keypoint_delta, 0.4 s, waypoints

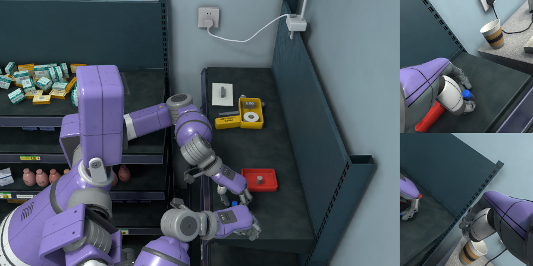R 136 866 563, 41 90 14, 85 -43 30, 0, tips 12 43 122, 22 50 125, 4 51 126, -12 51 121. L 127 978 727, 14 99 -4, -93 14 32, 27, tips 15 -26 124, 24 -68 125, 6 -68 126, -10 -40 66. Base. Camera 999, 1 68 73, 100 -2 0

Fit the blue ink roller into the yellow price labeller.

R500500500496502499504498501t500499500i499498500m500498499r500500500 L500500500509499497490502504t500495500i500504500m500506500r500500500 B500500500
